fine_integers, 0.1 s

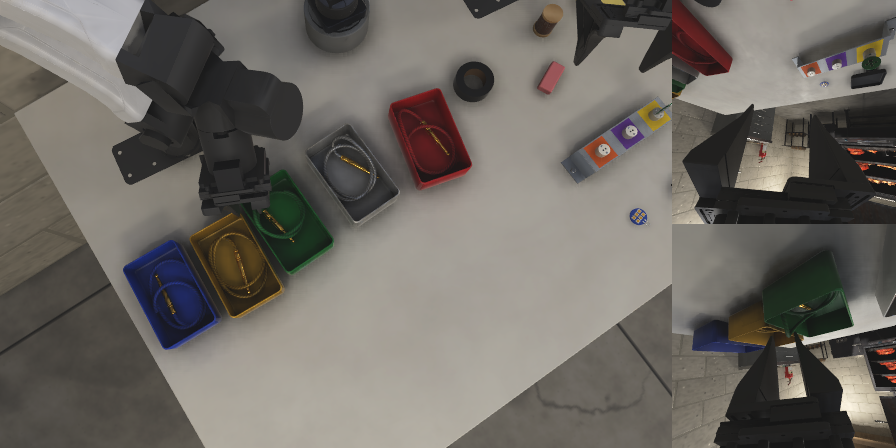R 223 -248 63, 63 -23 -74, 32 95 -2, 26. L 289 224 168, 50 -33 -80, 57 82 3, 75. Camera 418 -210 720, -18 8 -98, 46 89 -1
22316,-24838,6269,3894,23863,-1738,2633,28927,22400,16802,7642,23913,-2199,7500

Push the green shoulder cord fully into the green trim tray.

22522,-24633,6085,3906,23811,-1636,2635,28928,22402,16805,7648,23881,-2195,7500
